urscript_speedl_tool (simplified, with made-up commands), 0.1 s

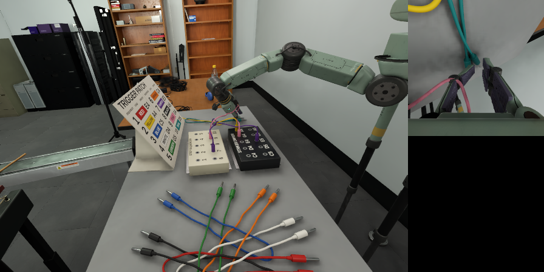R 156 413 940, 48 77 42, 1 -48 88, 28. Base. Camera 447, -3 49 87, 100 6 0

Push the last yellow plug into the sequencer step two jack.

speedl(in_tool([-0.024, 0.033, -0.049, 0.04, 0.10, -0.30]), a=5)
rq_move(198)
set_base([0.000, 0.000, 0.00])
